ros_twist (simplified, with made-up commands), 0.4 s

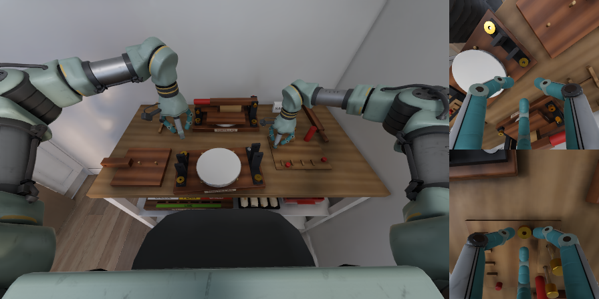R 567 -250 47, -1 0 -100, 87 -50 -1, 36, tips 0 -26 146, 22 13 146, -22 13 147. L 515 155 173, -1 -1 -100, 18 98 -1, 40, tips 0 28 146, 25 -14 147, -24 -14 146. Base. Camera 104 -2 555, 64 -1 -77, -1 -100 0

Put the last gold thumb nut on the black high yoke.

right_twist: {linear: {x: 0.002, y: 0.002, z: -0.011}, angular: {x: 0.00, y: 0.00, z: 0.00}}
right_gripper: {position: 0.036}
right_thumb: {thumb_x: 0.000, thumb_y: 0.000, thumb_z: 0.000}
right_index: {index_x: 0.000, index_y: 0.000, index_z: 0.000}
right_middle: {middle_x: 0.000, middle_y: 0.000, middle_z: 0.000}
left_twist: {linear: {x: 0.000, y: 0.000, z: 0.000}, angular: {x: 0.00, y: 0.00, z: 0.00}}
left_gripper: {position: 0.041}
left_thumb: {thumb_x: 0.000, thumb_y: 0.000, thumb_z: 0.000}
left_index: {index_x: 0.000, index_y: 0.000, index_z: 0.000}
left_middle: {middle_x: 0.000, middle_y: 0.000, middle_z: 0.000}
cmd_vel: {linear: {x: 0.000, y: 0.000}, angular: {z: 0.000}}
